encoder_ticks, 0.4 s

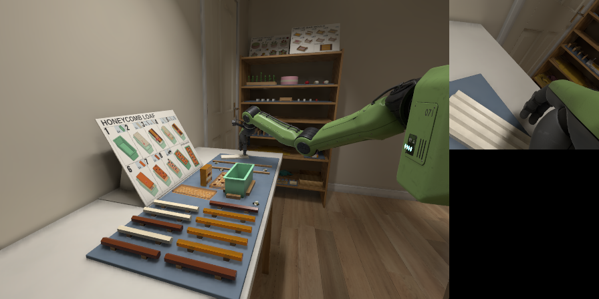R joints 50 38 60 -86 43, 600 -574 48, 2 0 -100, 39 -92 0, 66, tips 15 6 124, 24 87 125, 6 88 125, -10 40 66. Torso joints 582. Base. Camera 348 483 330, 31 -92 -25, -95 -32 -1
2611,2482,2726,1068,2539,66,15,6,124,24,87,125,6,88,125,-10,40,66,582,0,0,2048

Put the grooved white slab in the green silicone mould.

2592,2477,2711,1099,2552,67,15,7,124,24,87,125,6,88,125,-10,40,66,582,0,0,2048
